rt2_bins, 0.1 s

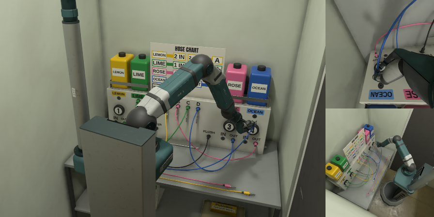R 712 -307 237, 79 -60 -12, 9 31 -95, 4, tips 15 32 124, 16 58 126, 7 45 63. Base. Camera -816 -519 1072, 80 39 -45, 45 -89 1

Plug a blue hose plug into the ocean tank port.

0 134 129 129 122 133 135 255 128 128 128 128 128 128 128 128 128 128 128 128
